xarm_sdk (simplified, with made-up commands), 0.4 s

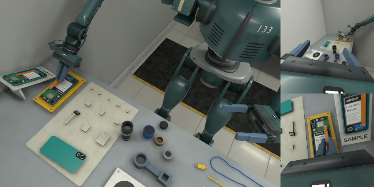R 455 -548 44, 64 -1 -77, -1 -100 0, 11. L 402 103 277, 49 -87 -7, -83 -44 -36, 110. Base. Camera 808 -13 773, -54 -24 -81, -53 84 11
right.set_servo_cartesian([455.2, -548.2, 44.1, -179.9, -39.8, -0.7])
right.set_gripper_position(87)
left.set_servo_cartesian([402.4, 102.5, 276.7, -101.1, -68.6, -140.2])
left.set_gripper_position(850)
base.move(0.0, 0.0, 0.0)

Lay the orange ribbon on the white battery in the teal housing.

right.set_servo_cartesian([454.6, -547.2, 38.0, -179.9, -39.7, -0.7])
right.set_gripper_position(70)
base.move(-0.1, -0.2, 0.0)
